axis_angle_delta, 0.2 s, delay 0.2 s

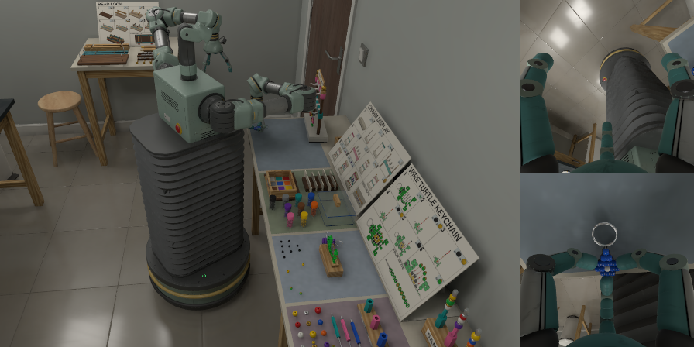R 371 9 827, 1 -1 -100, -90 -43 -1, 26, tips 0 -22 133, 19 10 132, -17 9 132. L 328 318 1036, 0 0 -100, 76 -65 0, 142, tips 0 82 146, 71 -41 147, -71 -41 147. Base. Camera -670 -1365 1867, 49 63 -61, 80 -60 3

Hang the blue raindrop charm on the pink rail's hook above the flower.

right position: 2.6 -2.1 7.6; rotation: -0.61 -0.79 -0.06 16.3; gripper: 1.1; thumb: 0.0 0.2 -0.1; index: -0.2 -0.3 -0.1; middle: 0.1 0.0 -0.1
left position: 0.0 0.0 0.0; thumb: 0.0 0.0 0.0; index: 0.0 0.0 0.1; middle: 0.0 0.0 0.0
base: 0.0 0.0 0.0
